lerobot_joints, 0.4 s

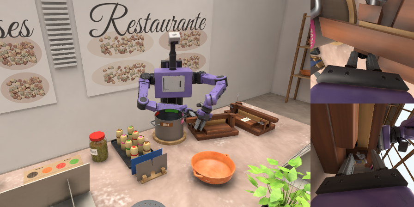R joints 65 9 81 99 -59 99 -38, 542 105 81, 98 19 1, -6 27 96, 52. L joints 98 27 75 61 95 82 -163, 654 127 77, 8 -36 -93, -19 91 -37, 27. Torso joints 634. Base. Camera 1898 -143 752, -93 -1 -37, 0 100 -3
{"right_j1.pos": 64.7, "right_j2.pos": 9.4, "right_j3.pos": 80.9, "right_j4.pos": 98.7, "right_j5.pos": -59.1, "right_j6.pos": 99.0, "right_j7.pos": -37.7, "right_grip.pos": 55, "left_j1.pos": 98.1, "left_j2.pos": 27.4, "left_j3.pos": 75.1, "left_j4.pos": 61.0, "left_j5.pos": 94.7, "left_j6.pos": 81.5, "left_j7.pos": -163.3, "left_grip.pos": 29, "t1.pos": 634.5, "forward.pos": 0.0, "left.pos": 0.0, "turn_left.pos": 0.0}

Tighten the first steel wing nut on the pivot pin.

{"right_j1.pos": 65.1, "right_j2.pos": 9.3, "right_j3.pos": 80.6, "right_j4.pos": 98.6, "right_j5.pos": -58.6, "right_j6.pos": 99.2, "right_j7.pos": -40.1, "right_grip.pos": 0, "left_j1.pos": 98.0, "left_j2.pos": 27.5, "left_j3.pos": 75.2, "left_j4.pos": 61.0, "left_j5.pos": 94.6, "left_j6.pos": 81.2, "left_j7.pos": -163.4, "left_grip.pos": 0, "t1.pos": 634.6, "forward.pos": 0.0, "left.pos": 0.0, "turn_left.pos": 0.0}
